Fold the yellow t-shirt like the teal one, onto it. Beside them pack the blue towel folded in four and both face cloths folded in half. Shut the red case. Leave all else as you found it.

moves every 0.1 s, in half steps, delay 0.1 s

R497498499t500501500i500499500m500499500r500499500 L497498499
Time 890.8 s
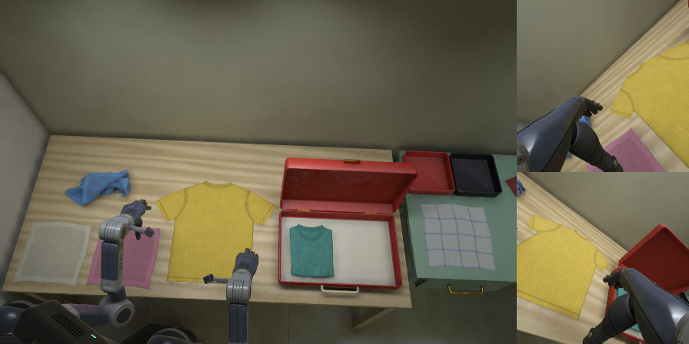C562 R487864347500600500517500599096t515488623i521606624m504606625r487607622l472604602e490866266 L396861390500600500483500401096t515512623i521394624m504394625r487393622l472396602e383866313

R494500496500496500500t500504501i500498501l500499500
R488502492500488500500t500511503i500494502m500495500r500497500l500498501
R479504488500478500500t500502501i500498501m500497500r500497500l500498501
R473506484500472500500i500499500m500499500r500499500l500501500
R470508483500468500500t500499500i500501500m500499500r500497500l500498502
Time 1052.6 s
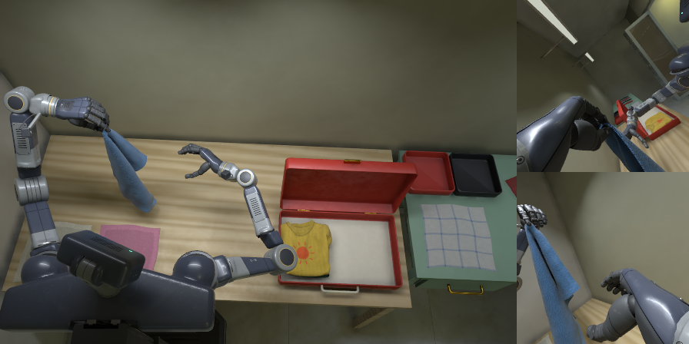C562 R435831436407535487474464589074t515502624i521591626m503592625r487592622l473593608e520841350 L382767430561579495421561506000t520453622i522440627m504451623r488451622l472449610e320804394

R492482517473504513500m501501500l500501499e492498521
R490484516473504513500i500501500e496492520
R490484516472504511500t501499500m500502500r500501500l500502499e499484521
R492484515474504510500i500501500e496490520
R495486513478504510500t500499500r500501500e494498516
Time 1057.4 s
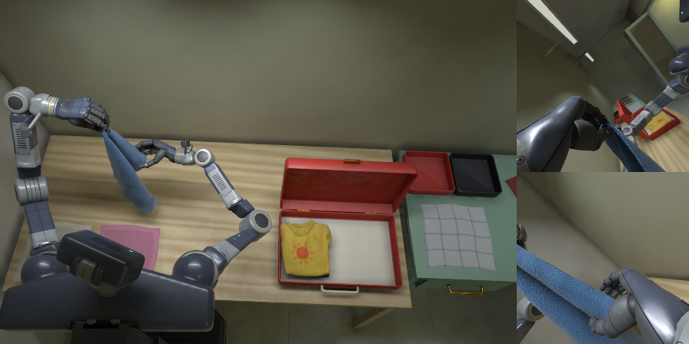C562 R394826437413510452452500587052t515515625i521582626m504582625r487582622l473584610e499841380 L382767430561579495421561506000t520453622i522440627m504451623r488451622l472449610e320804394

Rt499500500i500499500m500499500r500495500l500494500
Rt500508499i500494500m500496500r500492500l500492500
Rt499494500i500501500m500498500r500499500l500499500
Rt500499500i500496500m500495500r500497500l500497500
Rt500499500i500499500m500501500r500496500l500496500
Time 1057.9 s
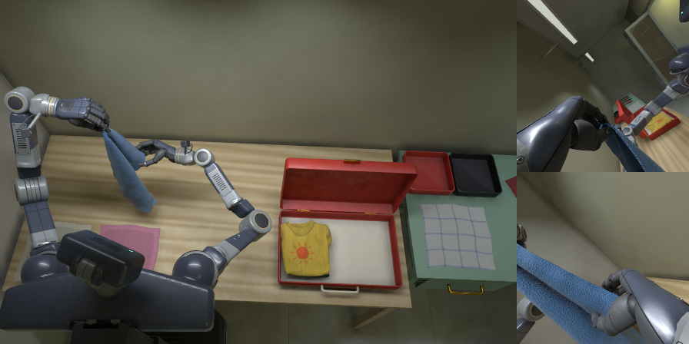C562 R394826437413510452452500587038t515523624i521575625m504577625r487575622l472577609e499841380 L382767430561579495421561506000t520453622i522440627m504451623r488451622l472449610e320804394

Rt501507499i500495499m500499500
Rt500501500i500499500r500497500l500497500
Rt500508499i500495499m500496500r500497500l500498500
Rt499500501i500497501m500496501r500499500
Rm500496501
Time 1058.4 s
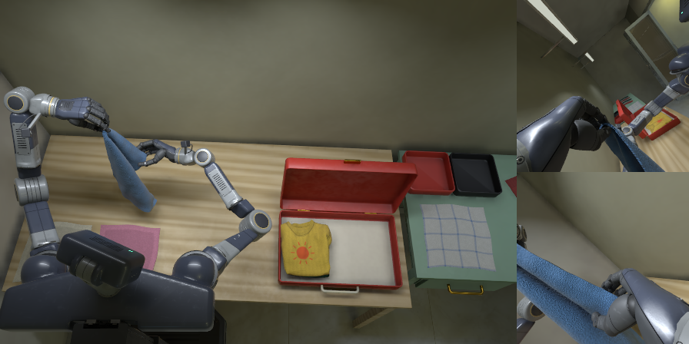C562 R394826437413510452452500587034t515524624i521571625m504575625r487570622l472572609e499841380 L382767430561579495421561506000t520453622i522440627m504451623r488451622l472449610e320804394

Rt500501500i500499500m500499500r500497500l500497500
Rt500499500m500497499r500500499l501500500
Rm500498500r500501500l500501500
Rt500502500i500497500m500495500r500498500l500498500
Rt500502500i500500501m500500499r500495500l500495500
Rt501512498i500495499m500498499r500495500
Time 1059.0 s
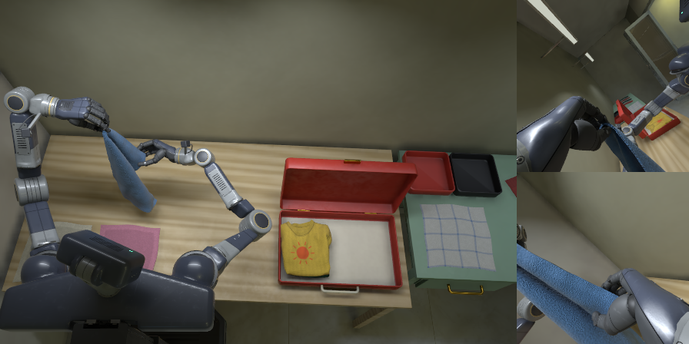C562 R394826437413510452452500587028t515525624i521568625m504569625r487569622l472571609e499841380 L382767430561579495421561506000t520453622i522440627m504451623r488451622l472449610e320804394

Rt500502500i500499500m500499500r500497500l500497500
Rt501508498i500495499m500496500r500497500l500497500
Rt501513496i500492498m500494499r500497500l500497500
Rt502522492i499487496m500492498r500497500l500497500
Rt502521492i499488496m500492498r500497500l500497500
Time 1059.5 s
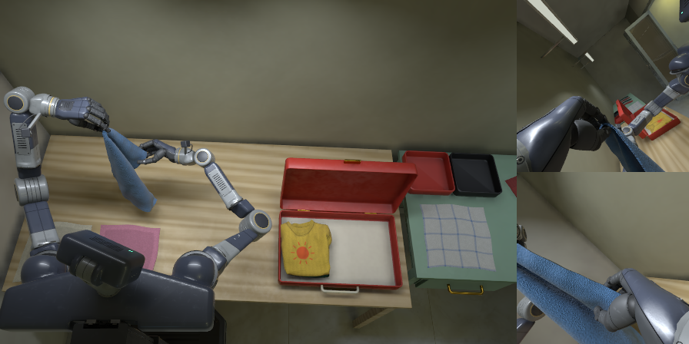C562 R394826437413510452452500587011t516537622i521561624m504564624r487562622l472564609e499841380 L382767430561579495421561506000t520453622i522440627m504451623r488451622l472449610e320804394

Rt499487504i500506502m500498502r500497500l500497500
Rm500499502
Rt500501501i500498500m500501501r500498500l500498500
Rt502521493i500489497m500497498
Rt503529488i500485495m500495497r500498500
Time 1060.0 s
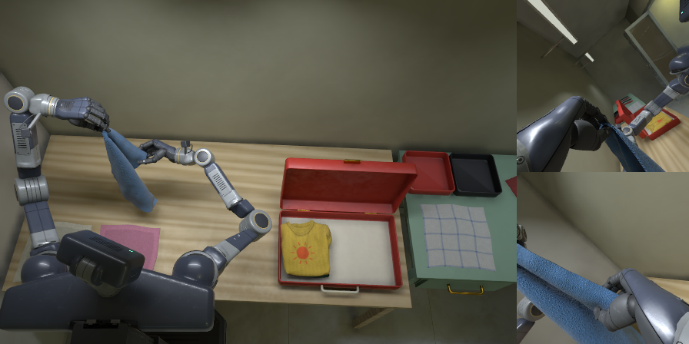C562 R394826437413510452452500587011t515534623i521562625m504559625r487558622l472560609e499841380 L382767430561579495421561506000t520453622i522440627m504451623r488451622l472449610e320804394

Rt499493502i500501501m500501501r501500500
Rt500502500i500498500m500500501r500498500l500498500
Rt501511496i499493498m500497500
Rt503523489i499487495m500493497r500497500l500497500
Rt503524488i499485494m500493497
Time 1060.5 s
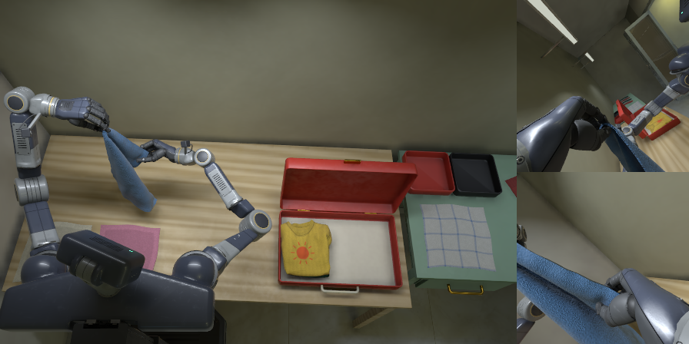C562 R394826437413510452452500587000t516542622i521559625m504557625r487556622l472558609e499841380 L382767430561579495421561506000t520453622i522440627m504451623r488451622l472449610e320804394

hold
Rt503524488m501494497r500499500l500499500
Ri499484494r500499500
Rl500499500
Rm500493497r500499500
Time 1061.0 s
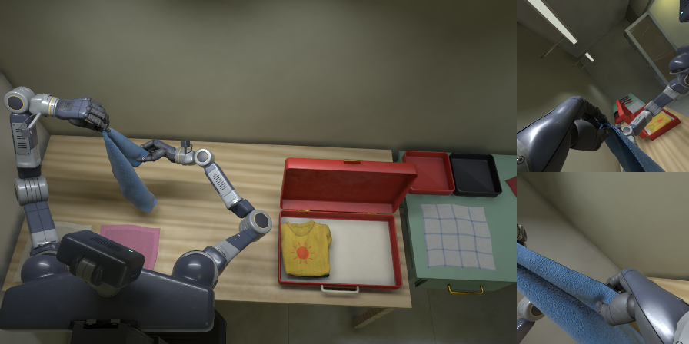C562 R394826437413510452452500587000t516544622i521559625m504555624r488553622l472556609e499841380 L382767430561579495421561506000t520453622i522440627m504451623r488451622l472449610e320804394

hold
Rt503524487i499483493
Rm501493497l501499500
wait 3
Re491512500
Re479530499
Re470542496
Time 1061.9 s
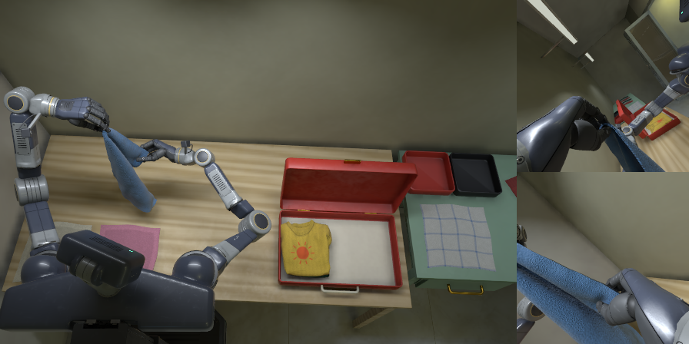C562 R394826437413511452452500588000t515544622i520559625m504555624r488553622l473554609e499842379 L382767430561579495421561506000t520453622i522440627m504451623r488451622l472449610e320804394

Re464544495
Re461542496
Re458540495
Re456538496
Re454534497
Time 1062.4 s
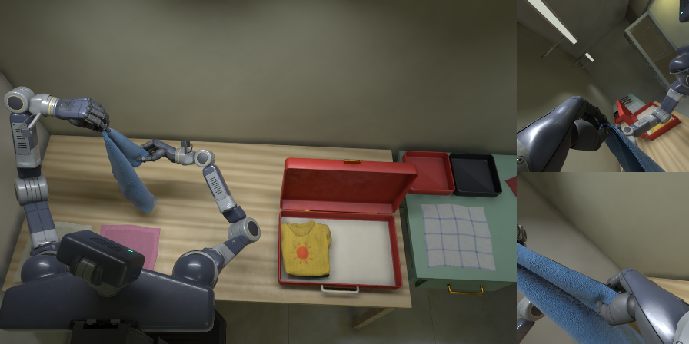C562 R394826437413511452452500588000t515544622i520559625m504555624r488553622l473554609e489853378 L382767430561579495421561506000t520453622i522440627m504451623r488451622l472449610e320804394

Re453532498
Re452528496
Re450524497
Re451522499
R505498496502502499500e464516499
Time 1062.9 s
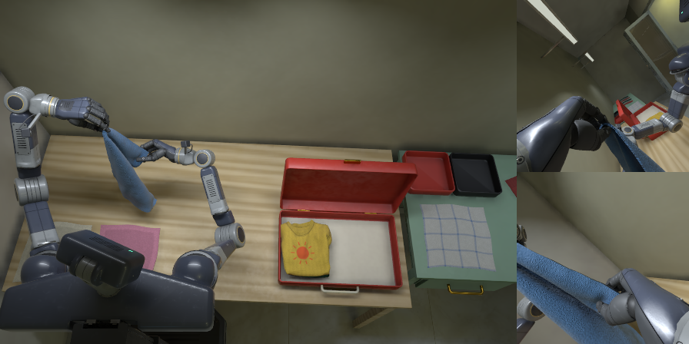C562 R394826437413511452452500588000t515544622i520559625m504555624r488553622l473554609e477862376 L382767430561579495421561506000t520453622i522440627m504451623r488451622l472449610e320804394

R515494495504504494500e490504498 L501500497
R528490494508506488500 L500502496
R538486491512508483500 L500504496500498500500
R543484489515508480500 L498504496
R543482489515510480500 L498504496502498499500
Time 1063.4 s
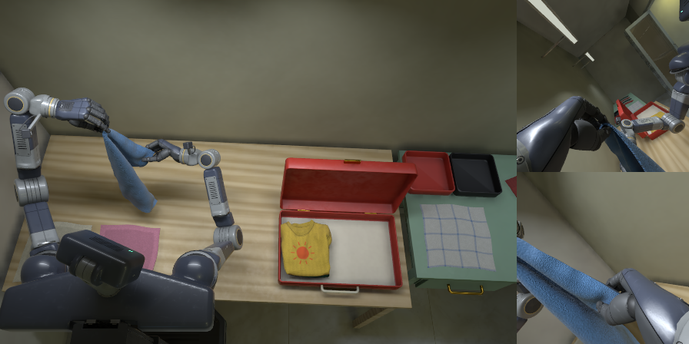C562 R400824436412522458456499590000t515544622i520559625m504555624r488553622l473554609e475863375 L382768430561579496421561505000t520453622i522440627m504451623r488451622l472449610e319805394

R541480490515510480500 L498506496502498499500
R540480490515510480500 L499506498500498500500
R537478489515510480500 L499506498500498500500
R537478489514510478500 L498506496500498500500
R535478490514510478500 L498504496500498500500
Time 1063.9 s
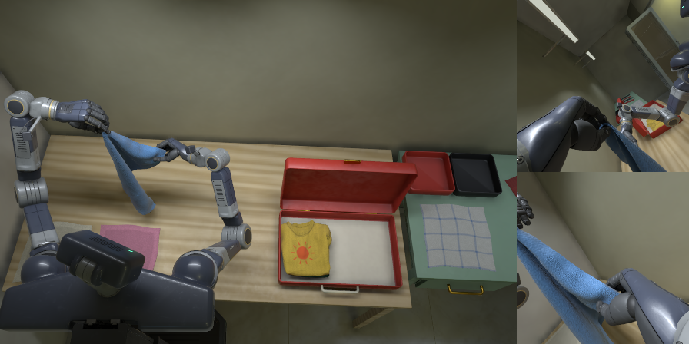C562 R412820435415544471465494593000t515544622i520559625m504555624r488553622l473554609e483859376 L381770430561579497421562504000t520453622i522440627m504451623r488451622l472449610e318807394

R533476489515508480500 L498504496
R532476487515508480500 L498506496
R533474489515510480500 L498506496
R530472488515510480500e532466507 L498506496
R530470488515510480500 L498504496
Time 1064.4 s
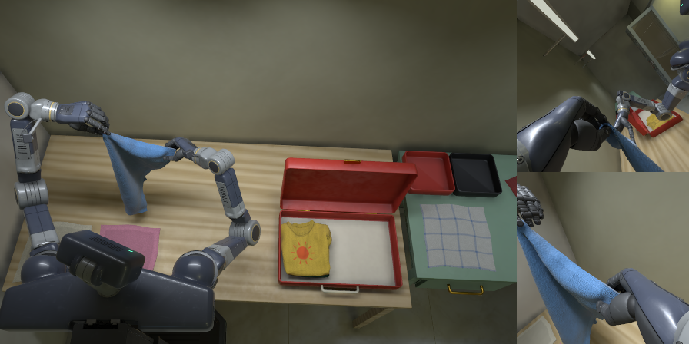C562 R421814433424563487472487595000t515544622i520559625m504555624r488553622l473554609e490852378 L381771430562579498421562503000t520453622i522440627m504451623r488451622l472449610e318809393

R528468489512510479500 L498504496
R528466489512510479500 L498506496
R525466488515510480500 L497506497
R522466490515510480500 L497504499
R518464492515510480500 L499504498
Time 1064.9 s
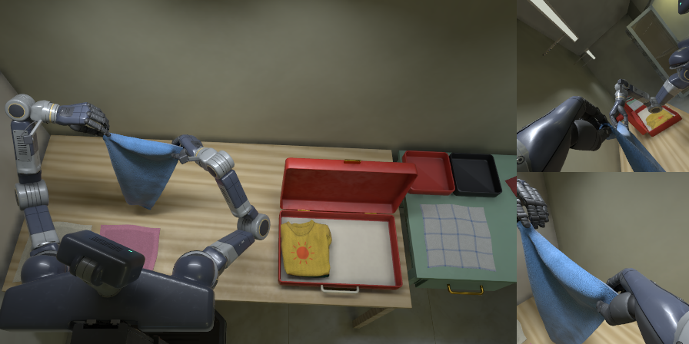C562 R429806431437578503478479595000t515544622i520559625m504555624r488553622l473554609e498841380 L380773430561579498421562503000t520453622i522440627m504451623r488451622l472449610e317811393

R515464491515510480500 L498506496
R513466490515510480500 L498506496
R511464490514510478500 L497506497
R510464489514510478500 L497506497
R508462490515510480500 L498504496
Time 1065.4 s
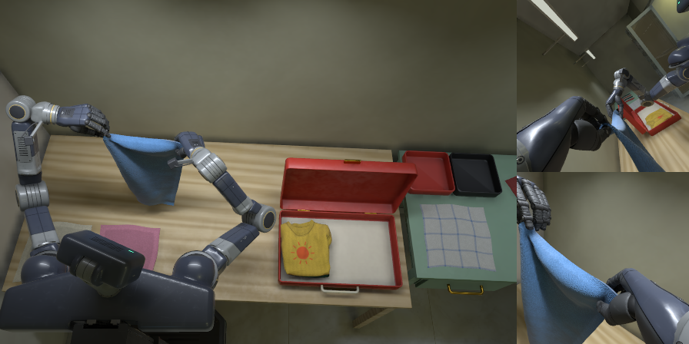C562 R434797430455587520482470594000t515544622i520559625m504555624r488553622l473554609e502828383 L380775430562579498421562503000t520453622i522440627m504451623r488451622l472449610e317813393

R507462490515510480500 L498504496
R507462490515510480500 L498506496
R504460489515510480500e507442501 L497506497
R504460489515510480500 L497506499
R503460492513510481500 L498504496
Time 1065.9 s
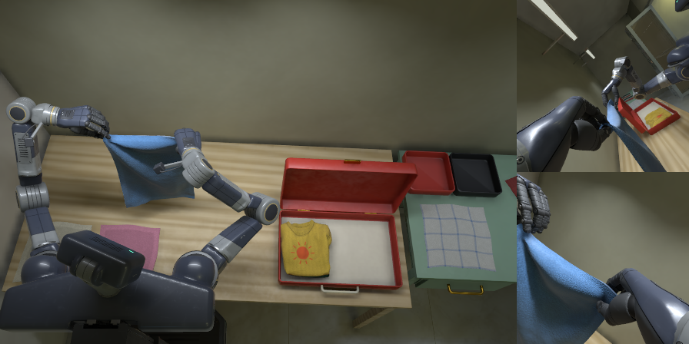C562 R437787429475590536485460590000t515544622i520559625m504555624r488553622l473554609e504813384 L379777430561579498421561503000t520453622i522440627m504451623r488451622l472449610e316814392

R501462493511510482500e501444497 L498504496
R500468491510508484500e508444488 L499504498
R499476494508506490500e510456484
R499484494506504493500e508470488 L500502496
hold
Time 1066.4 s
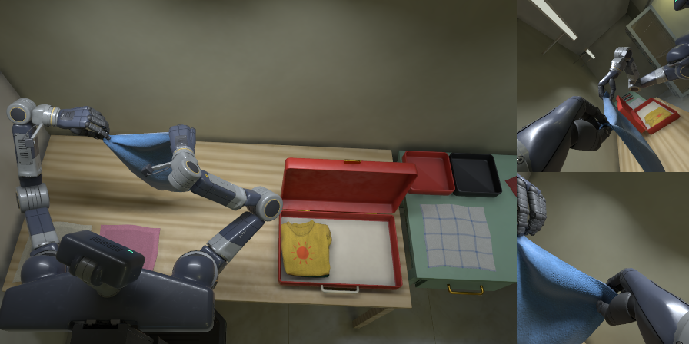C562 R437779428491588546485453587000t515544622i520559625m504555624r488553622l473554609e505798382 L379778430562579498421562503000t520453622i522440627m504451623r488451622l472449610e316815392

hold
hold
hold
hold
L501498497
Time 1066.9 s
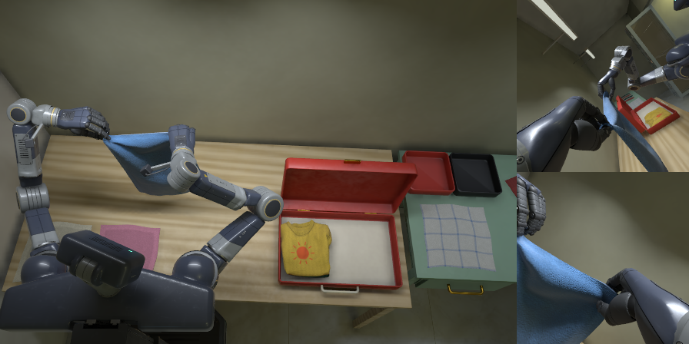C562 R437778428492588546485453587000t515544622i520559625m504555624r488553622l473554609e506796382 L379778430561579498421562503000t520453622i522440627m504451623r488451622l472449610e316816392

hold
hold
hold
hold
hold
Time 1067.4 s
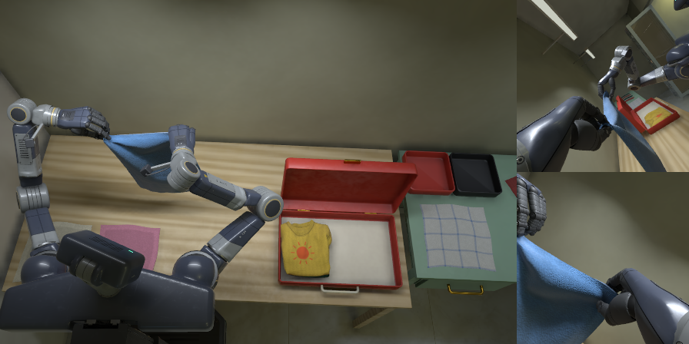C562 R437778428491588546485453587000t515544622i520559625m504555624r488553622l473554609e506796382 L379778430561579498421562503000t520453622i522440627m504451623r488451622l472449610e316816392

hold
hold
hold
hold
hold
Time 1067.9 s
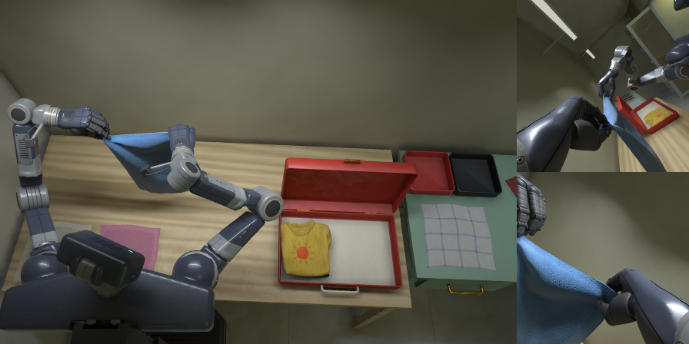C562 R437778428491588546485453587000t515544622i520559625m504555624r488553622l473554609e506796382 L379778430561579498421562503000t520453622i522440627m504451623r488451622l472449610e316816392

hold
hold
hold
hold
hold
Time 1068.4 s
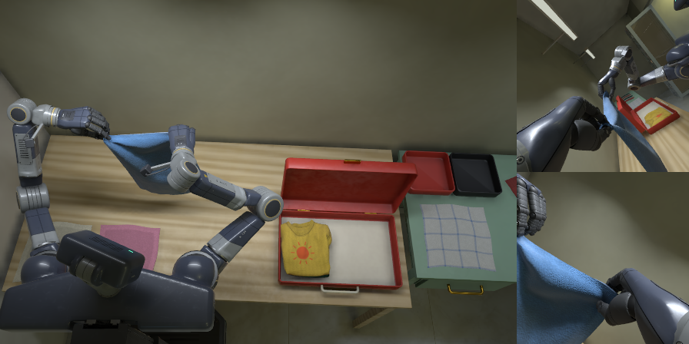C562 R437778428491588546485453587000t515544622i520559625m504555624r488553622l473554609e506796382 L379778430561579498421562503000t520453622i522440627m504451623r488451622l472449610e316816392

hold
hold
hold
hold
hold
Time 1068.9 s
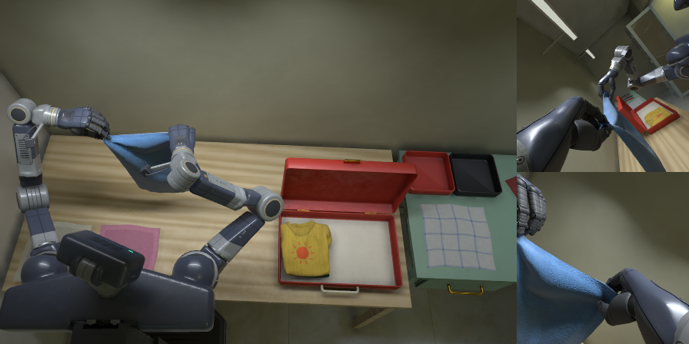C562 R437778428491588546485453587000t515544622i520559625m504555624r488553622l473554609e506796382 L379778430561579498421562503000t520453622i522440627m504451623r488451622l472449610e316816392

hold
hold
hold
hold
hold
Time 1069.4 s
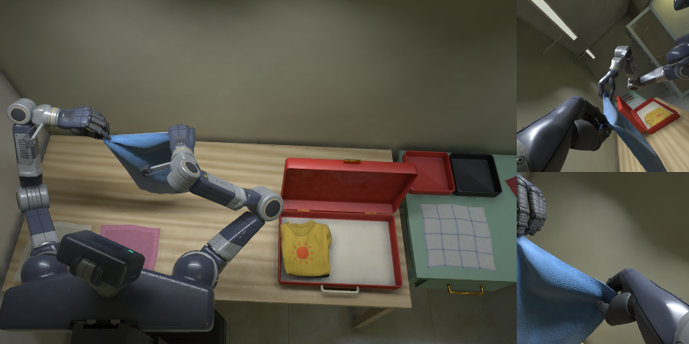C562 R437778428491588546485453587000t515544622i520559625m504555624r488553622l473554609e506796382 L379778430561579498421562503000t520453622i522440627m504451623r488451622l472449610e316816392

hold
hold
hold
hold
hold
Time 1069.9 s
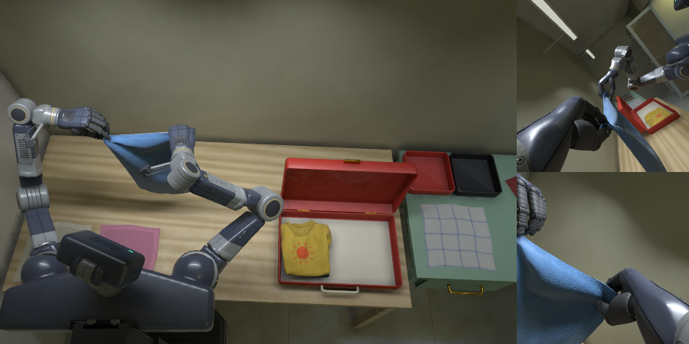C562 R437778428491588546485453587000t515544622i520559625m504555624r488553622l473554609e506796382 L379778430561579498421562503000t520453622i522440627m504451623r488451622l472449610e316816392

hold
hold
hold
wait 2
Re493512510
Re476522524
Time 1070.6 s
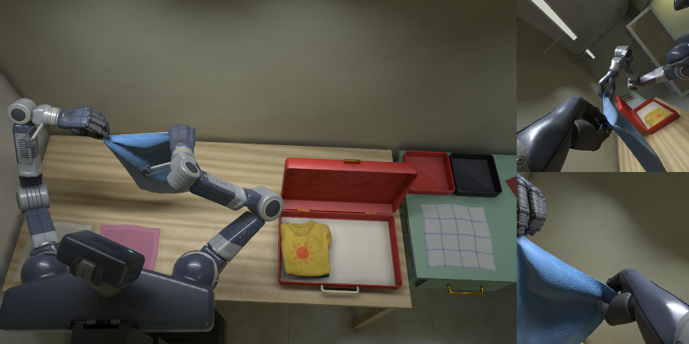C562 R437778428491588546485453587000t515544622i520559625m504555624r488553622l473554609e506796382 L379778430561579498421562503000t520453622i522440627m504451623r488451622l472449610e316816392

Re468526530
hold
hold
hold
hold
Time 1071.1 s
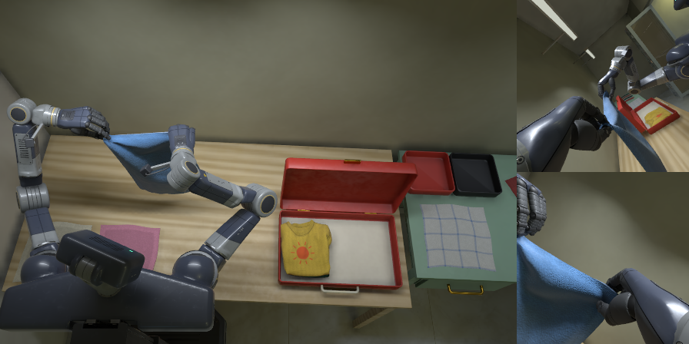C562 R437778428491588546485453587000t515544622i520559625m504555624r488553622l473554609e501800386 L379778431561579498421562503000t520453622i522440627m504451623r488451622l472449610e316815392

B499496500
B495486500
B491473500
B487461500
B484452500
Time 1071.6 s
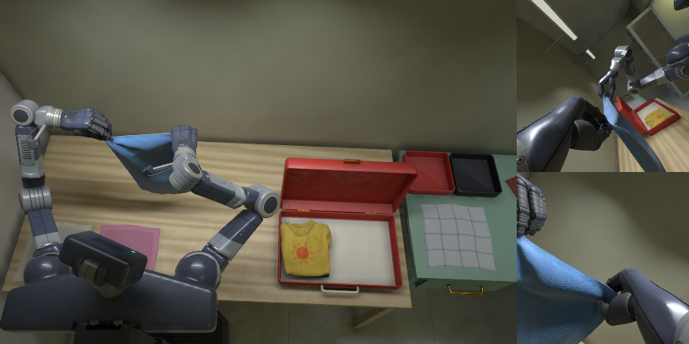C562 R441778427492589546485454587000t515544622i520559625m504555624r488553622l473554609e507800384 L382779429562578498422562503000t520453622i522440627m504451623r488451622l472449610e322816390

B481445500
B480442500
B481444500
B483449500
B485456500
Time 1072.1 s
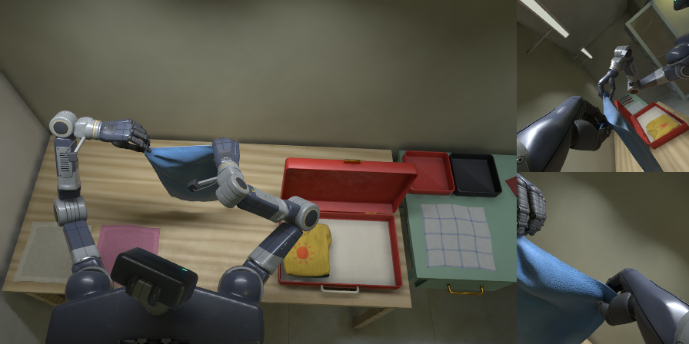C562 R470778417491588546485453587000t515544622i520559625m504555624r488553622l473554609e536800374 L412778419561579498421561503000t520453622i522440627m504451623r488451622l472449610e351816381

R494500501 B488465500
B492477500
B497490500
hold
hold
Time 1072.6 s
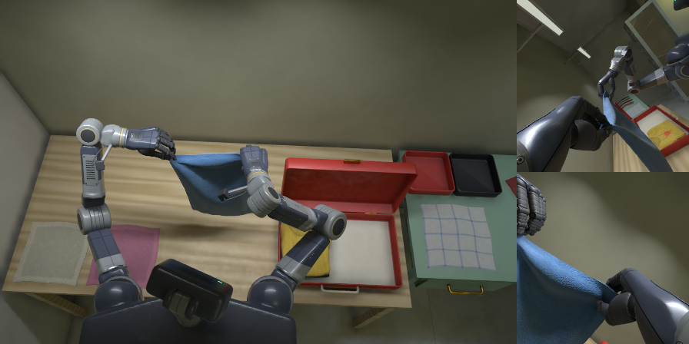C562 R490778410491588546485453587000t515544622i520559625m504555624r488553622l473554609e553800369 L432778413561579498421561503000t520453622i522440627m504451623r488451622l472449610e368815375

hold
hold
hold
hold
hold
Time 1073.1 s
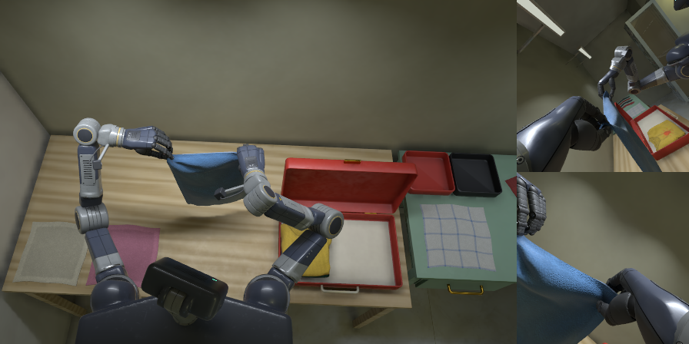C562 R489778411491588546485453587000t515544622i520559625m504555624r488553622l473554609e553800369 L430778413561579498421562503000t520453622i522440627m504451623r488451622l472449610e367816375

hold
hold
hold
hold
hold
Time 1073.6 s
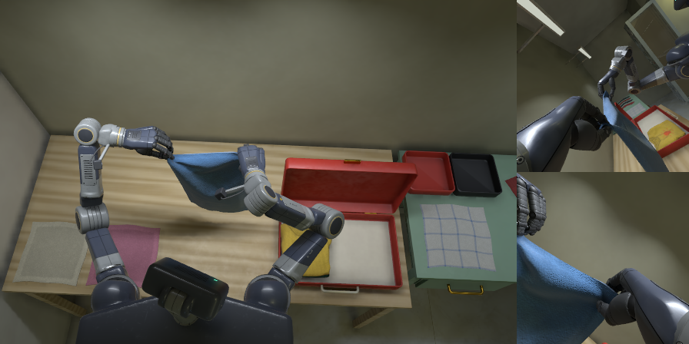C562 R489778411491588546485453587000t515544622i520559625m504555624r488553622l473554609e553800369 L430778414562579498421562503000t520453622i522440627m504451623r488451622l472449610e368815375

hold
hold
hold
hold
hold
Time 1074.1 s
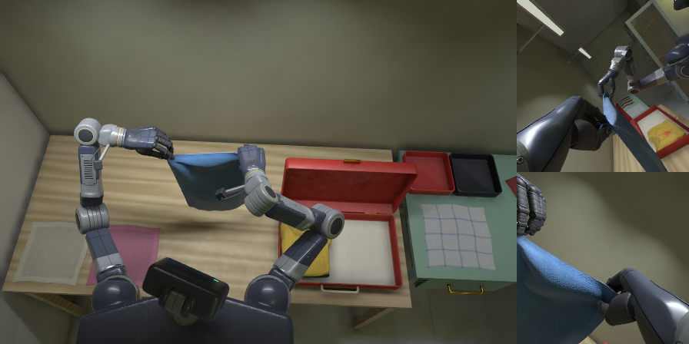C562 R489778411491588546485453587000t515544622i520559625m504555624r488553622l473554609e553800369 L430778414561579498421562503000t520453622i522440627m504451623r488451622l472449610e368815375

hold
hold
hold
hold
hold
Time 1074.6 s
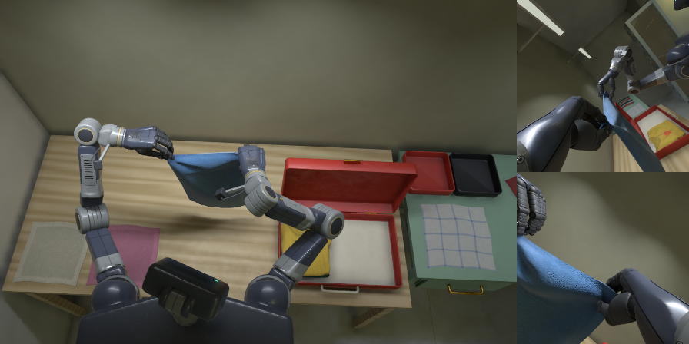C562 R489778411491588546485453587000t515544622i520559625m504555624r488553622l473554609e553800369 L430778413561579498421562503000t520453622i522440627m504451623r488451622l472449610e368815375

hold
hold
hold
hold
hold
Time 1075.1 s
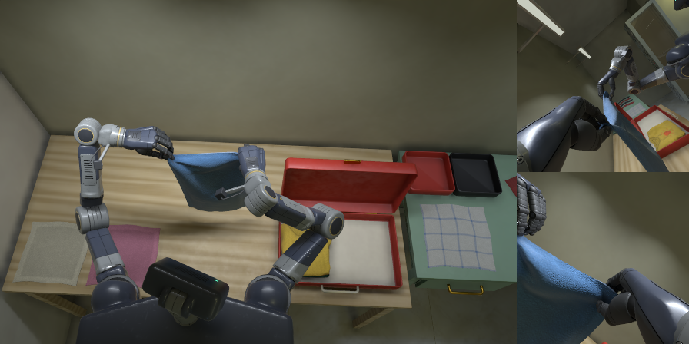C562 R489778411491588546485453587000t515544622i520559625m504555624r488553622l473554609e553800369 L430778413561579498421562503000t520453622i522440627m504451623r488451622l472449610e368815375

hold
hold
hold
hold
hold
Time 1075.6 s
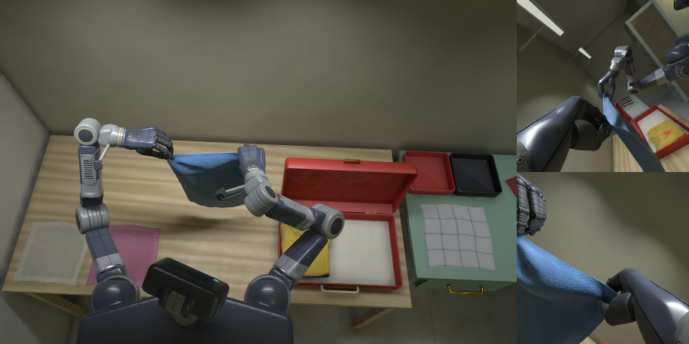C562 R489778411491588546485453587000t515544622i520559625m504555624r488553622l473554609e553800369 L430778414561579498421562503000t520453622i522440627m504451623r488451622l472449610e368815375

hold
hold
hold
hold
hold
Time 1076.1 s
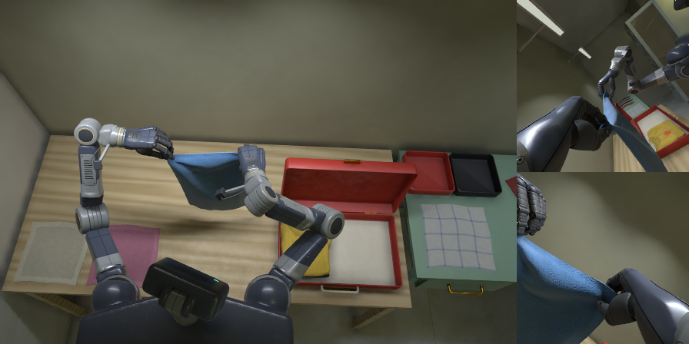C562 R489778411491588546485453587000t515544622i520559625m504555624r488553622l473554609e553800369 L430778414561579498421562503000t520453622i522440627m504451623r488451622l472449610e368815375

hold
hold
hold
hold
hold
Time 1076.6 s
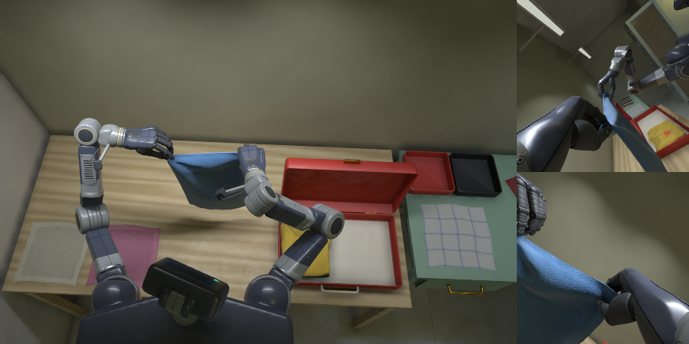C562 R489778411491588546485453587000t515544622i520559625m504555624r488553622l473554609e553800369 L430778413561579498421562503000t520453622i522440627m504451623r488451622l472449610e368815375

hold
hold
hold
hold
hold
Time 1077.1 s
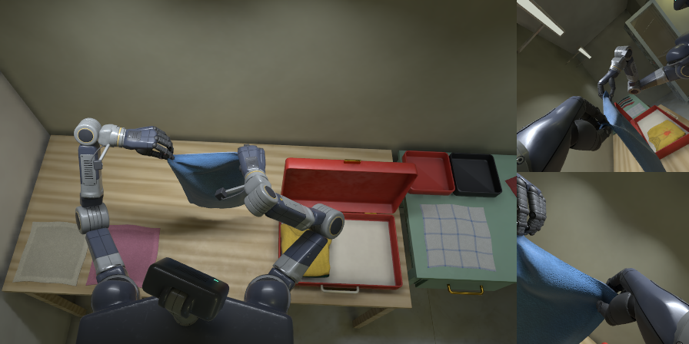C562 R489778411491588546485453587000t515544622i520559625m504555624r488553622l473554609e553800369 L430778413561579498421562503000t520453622i522440627m504451623r488451622l472449610e368815375

hold
hold
hold
hold
hold
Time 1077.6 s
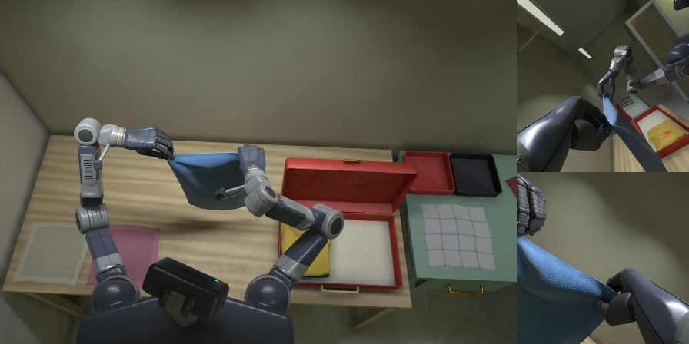C562 R489778411491588546485453587000t515544622i520559625m504555624r488553622l473554609e553800369 L430778413561579498421562503000t520453622i522440627m504451623r488451622l472449610e368815375

R501504511e511498490 L501504511500496500500
R502510528497498499500e516496486 L501510526500492500500
R504516542495498498500e512506492 L502518539500488500500
R503522549493498499500 L502524547500484500500
R502528552493498499500 L500528548500484500500
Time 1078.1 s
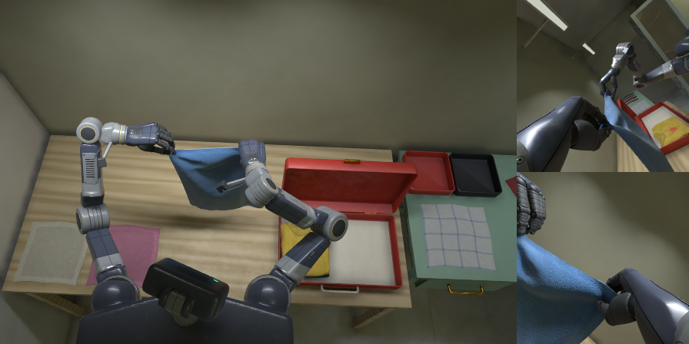C562 R489781418492590543484456588000t515544622i520559625m504555624r488553622l473554609e555800367 L431781420561579502421561498000t520453622i522440627m504450623r488451622l472449610e368816375

R500530548496498500500 L501530546500484500500
R502532541496498500500 L502534541500482500500
R502534537495498498500 L501536535500482500500
R501536535495498498500 L501538530502484499500
R502540532493496499500 L500540529501488502500
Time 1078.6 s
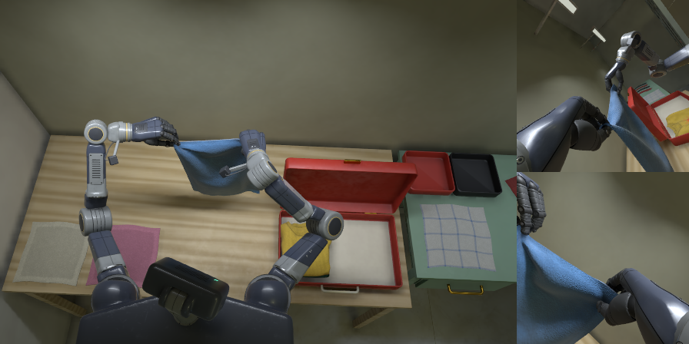C562 R490791431492592538482462591000t515544622i520559625m504555624r488553622l473554609e553806369 L431791433560579511423561485000t520453622i522440627m504450623r488451622l472449610e368821375

R501546530490496498500e500518500 L502546528499490503500
R500550529490496498500e498518501 L504550527499492503500
R501550522490496498500 L502552519500494504500e499522494
R501550513489496496500 L501550511500496504500e496522491
R499544494489496496500r500499500 L498544492501500502500
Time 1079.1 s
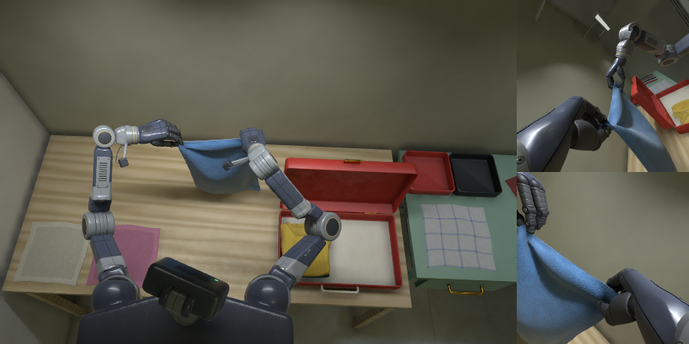C562 R490803438493595529478470593000t515544622i520559625m504555624r488553622l473554609e553812370 L431803440557580515422559479000t520453622i522440627m504450623r488451622l472449610e369828374

R497540475488498497500 L499540474500504500500
R498536459485498496500 L498536457500506500500
R498534448485496496500 L497536446500508500500
R498532448487496495500 L497534446500508500500
R498534453488496497500 L499534450500508500500
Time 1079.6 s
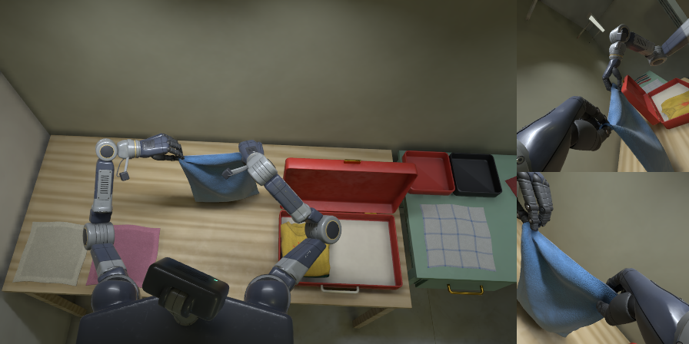C562 R489815430496599516473484595000t515544622i520559625m504555624r488552622l473554609e554817369 L431816432558581513421559482000t520453622i522440627m504450623r488451622l472449610e367839368

R499534454488496497500 L498534453500506500500
R499534454488496497500 L499534454500506500500
R498534453489496496500e508512490 L498534453500506500500e493532470
R498532453489496496500e510512489 L498534453498506501500
R496532453489496496500e508514490 L498532453498506501500
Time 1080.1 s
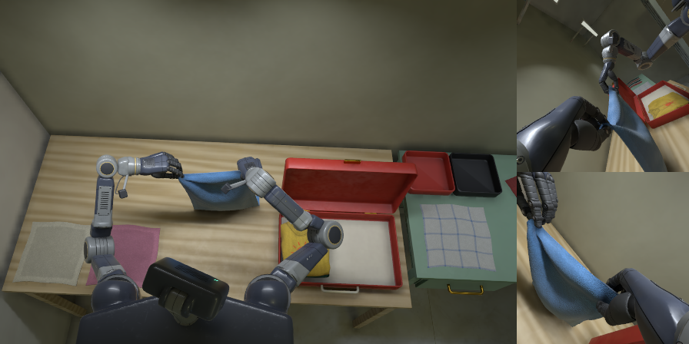C562 R489825417499600505470495595000t515544622i520559625m504555624r488552622l473554609e556822366 L431825419558581510420559487000t520453622i522440627m504450623r488451622l472449610e365850360

R497532455489498496500 L498532453500506500500
R499534454489498496500 L498534453500506500500
R498534453490496498500e513508485 L498534453500506500500
R498532453490496498500e522494481 L498534453500506500500
R499532454490496498500e517498483 L500534452
